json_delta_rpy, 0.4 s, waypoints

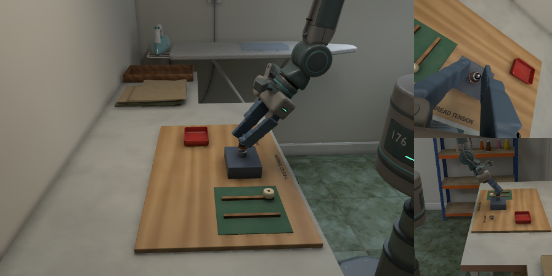R 578 -125 107, 62 -14 -77, -4 -99 14, 27. Camera 874 569 472, -26 -86 -45, -96 29 -1

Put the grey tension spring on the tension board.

{"arm": {"position": {"x": 0.3, "y": 0.8, "z": -1.8}, "grip": 0.13}}
